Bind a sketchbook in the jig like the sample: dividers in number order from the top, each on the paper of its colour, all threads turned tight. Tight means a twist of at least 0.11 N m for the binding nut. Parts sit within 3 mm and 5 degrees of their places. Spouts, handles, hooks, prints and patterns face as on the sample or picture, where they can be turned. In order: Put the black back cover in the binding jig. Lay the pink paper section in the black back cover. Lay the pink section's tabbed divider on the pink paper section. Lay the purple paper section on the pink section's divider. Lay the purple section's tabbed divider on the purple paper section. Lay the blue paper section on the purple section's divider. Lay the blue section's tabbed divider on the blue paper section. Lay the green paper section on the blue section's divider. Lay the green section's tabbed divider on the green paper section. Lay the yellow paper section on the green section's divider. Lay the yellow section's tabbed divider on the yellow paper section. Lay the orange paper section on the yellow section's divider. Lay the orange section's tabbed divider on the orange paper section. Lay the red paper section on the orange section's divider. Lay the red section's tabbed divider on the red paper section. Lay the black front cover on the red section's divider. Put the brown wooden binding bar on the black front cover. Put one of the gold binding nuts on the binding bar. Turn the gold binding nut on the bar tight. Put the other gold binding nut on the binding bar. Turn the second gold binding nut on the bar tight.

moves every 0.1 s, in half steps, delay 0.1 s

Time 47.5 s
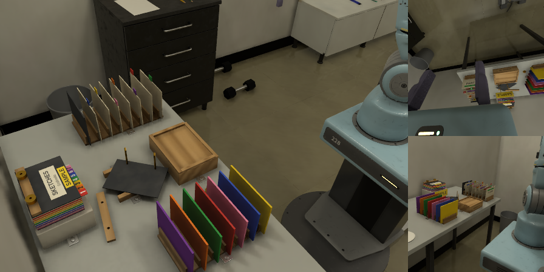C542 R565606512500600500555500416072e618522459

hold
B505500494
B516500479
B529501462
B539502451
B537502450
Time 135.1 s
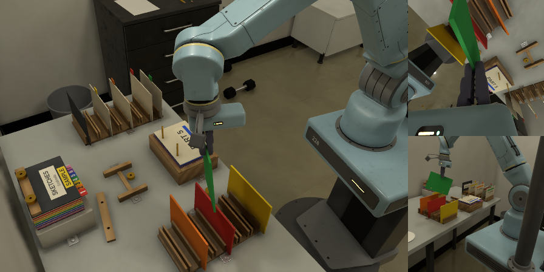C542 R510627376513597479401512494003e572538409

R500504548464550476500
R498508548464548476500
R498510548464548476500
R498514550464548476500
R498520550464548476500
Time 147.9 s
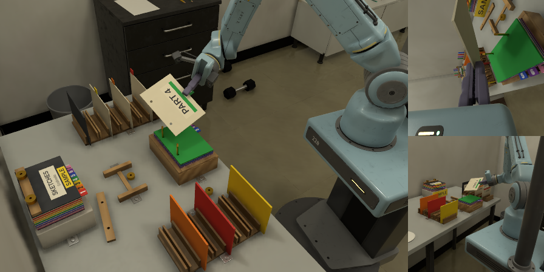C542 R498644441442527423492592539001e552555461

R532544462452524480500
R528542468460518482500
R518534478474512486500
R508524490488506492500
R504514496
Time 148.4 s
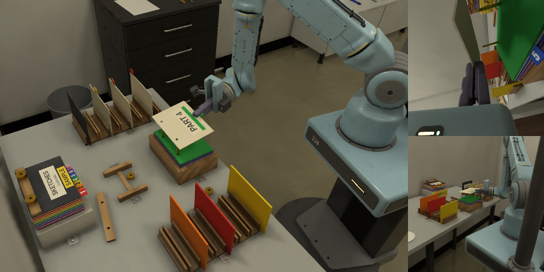C542 R504654433433513427510599508001e545567466

hold
hold
R500500500
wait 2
R498502500
R498506500498500502500
R500510500
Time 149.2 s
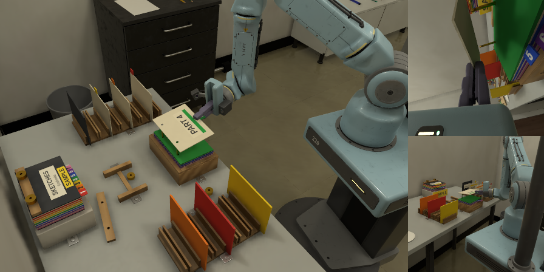C542 R504656433433512426509599508001e544569467

R500514502
R500522500
R500530500
R500534500
R500534500
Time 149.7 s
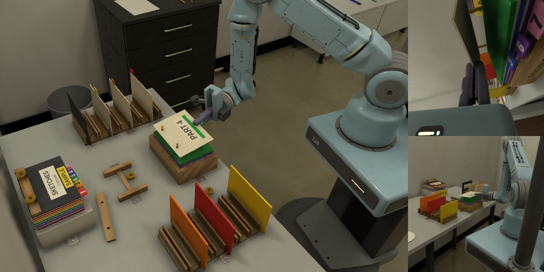C542 R504662434433511426509599507001e541575469

R500524500
R500514500
hold
hold
hold
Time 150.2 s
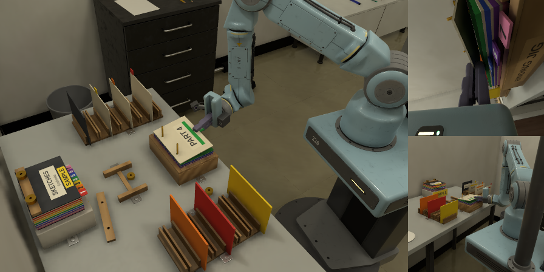C542 R504666433433512426509599508001e540579470

R500500500500500500513
hold
hold
hold
R504500504
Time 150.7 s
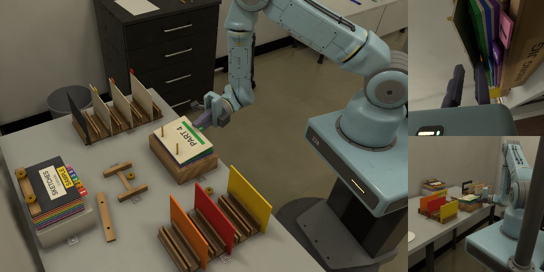C542 R504666433433512426509599508019e540579470

R510500508
R520498514
R532498520
R538494524
R536488526
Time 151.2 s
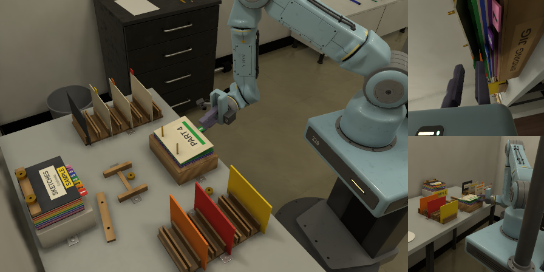C542 R511666438433512427509599508019e543578476

R532480516506494500500
R526474500514484502500
R520476478524470502500
R518484462536458502500
R518490452540452502500
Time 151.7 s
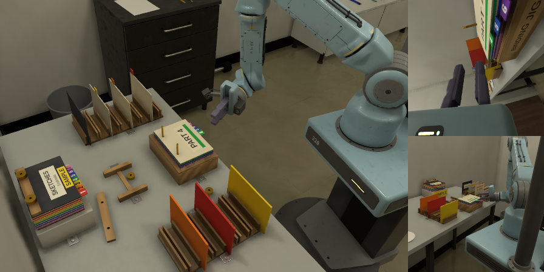C542 R518660436449525418504596527019e546566469

R520492450540448502500
R520492452538446502500
R520490452536444504500
R522492454532444504500
R520492456530442504500
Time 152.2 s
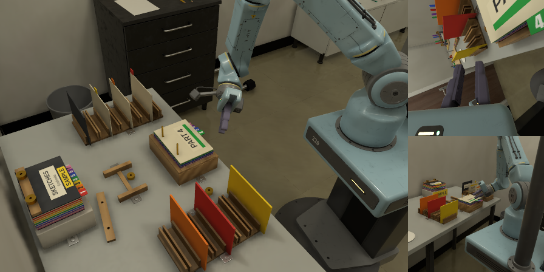C542 R523658422492555417479581555019e550554447

R520490456528442504500
R520490454528442506500
R518490456526442508500
R516490458522442510500
R518490458520442512500
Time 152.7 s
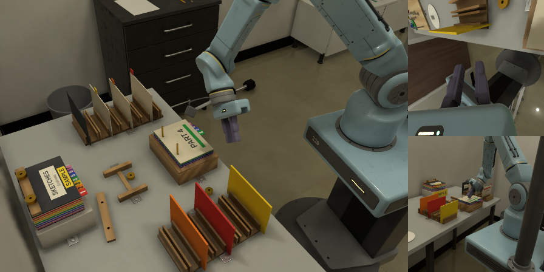C542 R529655410528575440442564552019e555548428

R516488458518440514500
R514488458518440516500
R512488458518442518500
R512488458516442522500
R510488460516442524500
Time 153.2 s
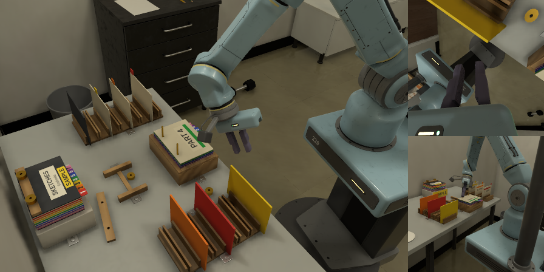C542 R533652398539588474412544519019e564543413

R510488460516444526500
R508490458516444530500
R506488458518444532500e554478460
R506488458518446534500
R504488458518448536500
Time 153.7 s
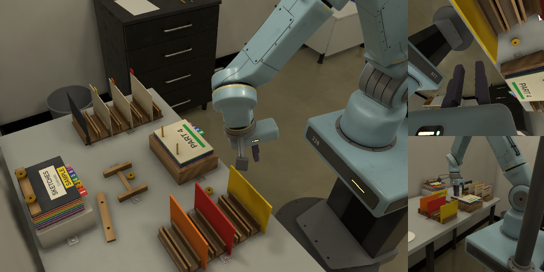C542 R535648386516598506405517474019e578538401

R504488458520452536500
R502500464516460532500
R502524474512472524500
R500544486508484514500
R504558496
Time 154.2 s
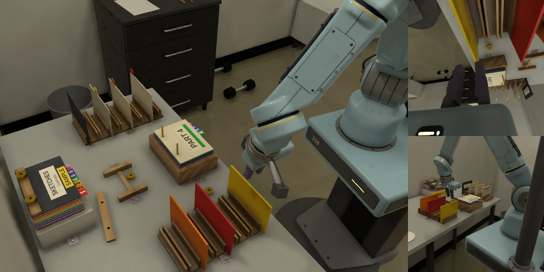C542 R535652378486597520417500445019e588539388

R506554504
R508538506
R508522506
R504510504
R502504502
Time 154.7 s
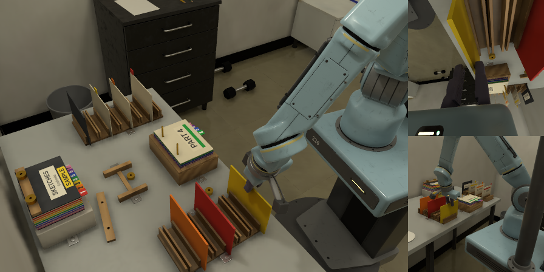C542 R537661379486597520417500445019e585543383

hold
hold
hold
R500500500500500500481
hold
hold
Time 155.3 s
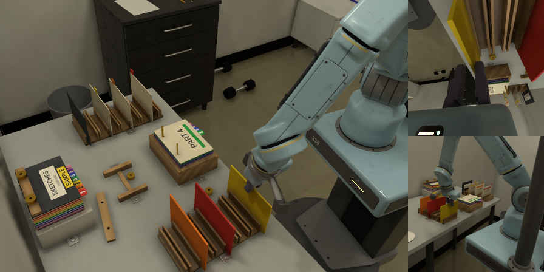C542 R537662379486597520417500445007e585544383

hold
hold
hold
R500490500
R500472500
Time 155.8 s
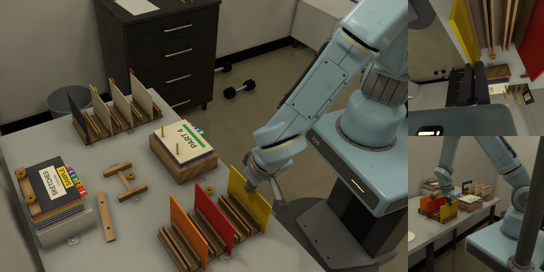C542 R537661379486597521417500445003e586543383

R500442500
R500410500
R500390500500502500500
R498390502498504498500
R494408510490512494500
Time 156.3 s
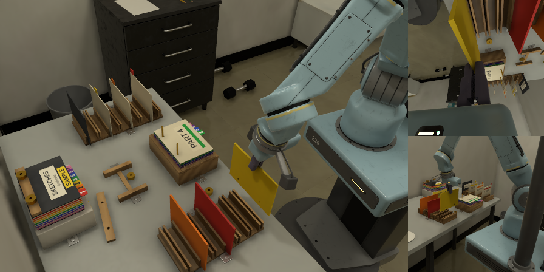C542 R537636379487597520416500446003e596531396

R490442520482526488500
R488470526474538482500
R486490532468544478500
R482500536464546476500
R482502536464548476500
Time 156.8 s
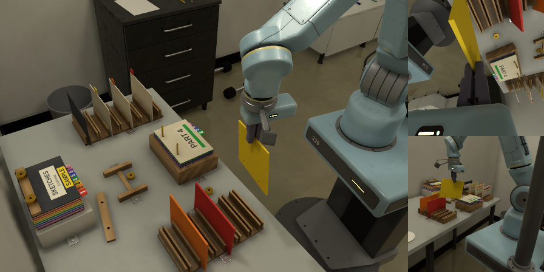C542 R534628387507600495403506478003e592528409

R482504534464550476500
R482504534464550476500
R480504534464548478500
R480502534464548478500
R478502534464548476500
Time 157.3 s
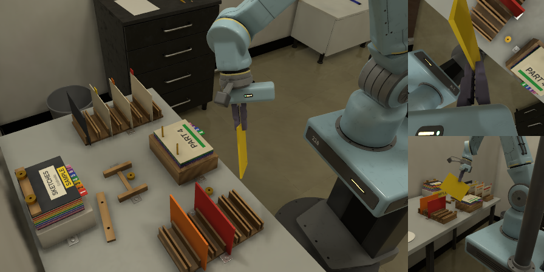C542 R528629396516588455405527518003e581530419

R478504536464548476500
R478508536466548476500
R476514536466548478500
R474522536464548478500
R476526538464550476500
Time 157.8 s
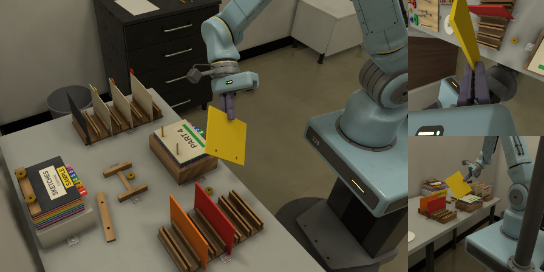C542 R522632406505564423430557543003e568537430

R476528538464548476500
R474530538464548476500
R472532540464548476500
R474532540466548478500
R472532540466548478500
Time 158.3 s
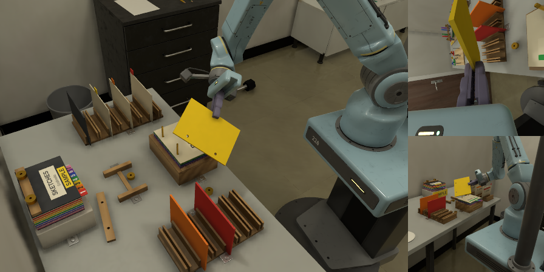C542 R514640417477536410467584542003e554549443

R472532542464548476500
R472532544464548478500
R474532544466548478500
R476534540468546478500
R478534536472538482500
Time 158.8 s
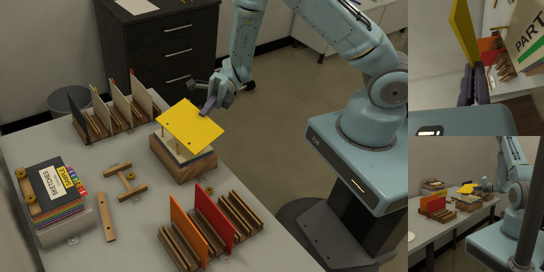C542 R506650430442516420502598518003e544563454

R484530526482526488500
R492522512492514494500
R498514504498506498500
R500506502
hold
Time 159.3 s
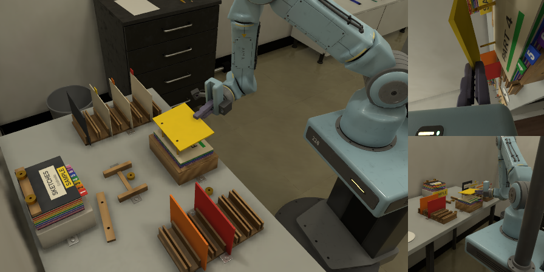C542 R504655433433512427509599508003e541569457

R500500498
hold
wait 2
R500502500498500500500
R500504500
R500508500
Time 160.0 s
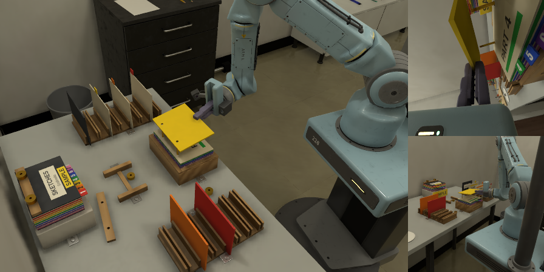C542 R504655433433512427509599507003e541569457

R500514500
R500522500
R500528500
R500532500
R500532500
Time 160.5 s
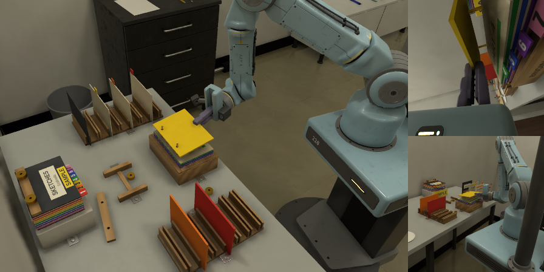C542 R504662433433512427509599507003e538575459

R500524500
R500514500
hold
hold
hold
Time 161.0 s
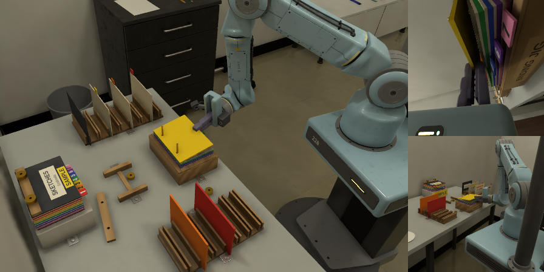C542 R504666433433512427509599507003e536579460

R500500500500498500513
hold
hold
hold
R504500502
